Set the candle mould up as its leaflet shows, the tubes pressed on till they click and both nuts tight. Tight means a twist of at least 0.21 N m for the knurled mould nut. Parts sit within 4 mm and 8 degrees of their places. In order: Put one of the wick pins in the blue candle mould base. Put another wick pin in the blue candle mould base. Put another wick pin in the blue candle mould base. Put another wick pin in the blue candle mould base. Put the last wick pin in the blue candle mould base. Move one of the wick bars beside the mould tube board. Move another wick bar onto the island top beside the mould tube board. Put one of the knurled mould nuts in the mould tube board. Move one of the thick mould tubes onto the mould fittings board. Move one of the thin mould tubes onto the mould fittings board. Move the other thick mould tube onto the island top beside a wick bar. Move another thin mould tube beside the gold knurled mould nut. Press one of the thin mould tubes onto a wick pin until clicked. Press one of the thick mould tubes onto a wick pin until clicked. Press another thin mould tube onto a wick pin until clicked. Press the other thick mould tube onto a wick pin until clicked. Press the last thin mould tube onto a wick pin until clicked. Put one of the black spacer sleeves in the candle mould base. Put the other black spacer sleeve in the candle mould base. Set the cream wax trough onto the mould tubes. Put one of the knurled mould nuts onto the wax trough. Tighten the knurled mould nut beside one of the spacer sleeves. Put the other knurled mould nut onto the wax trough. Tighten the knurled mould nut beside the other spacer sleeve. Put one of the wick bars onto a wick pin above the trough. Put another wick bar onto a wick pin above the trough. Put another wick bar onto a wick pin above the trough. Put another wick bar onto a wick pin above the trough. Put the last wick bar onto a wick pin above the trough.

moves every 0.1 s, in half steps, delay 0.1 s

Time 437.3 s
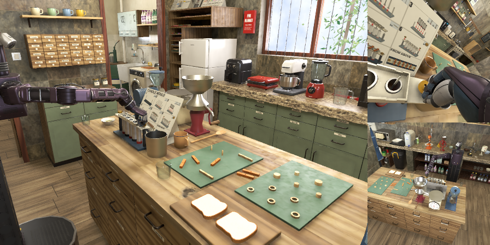C519 R440617588501600501599499512000t507530605i516531598m505540604r492534551l482533546e365564543

hold
Ri507513506
hold
Rt502504499i507511505m500500501
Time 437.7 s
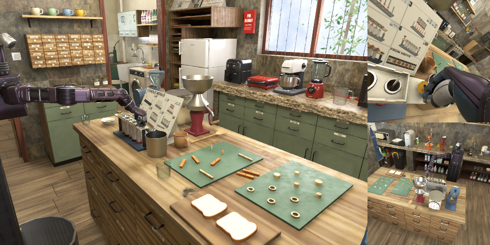C519 R439617588501600501599499512000t507531605i516531598m505540604r492534551l482533546e365564543

Rt502500500i508514506m500505501l500500501
Rt501491501i508526508m501514502r499500502
Rt501484501i508533507m500517501l500499502
Rt502485501i508530507m500519501r500500502l500499502
Ri507534508m500517500r500500502
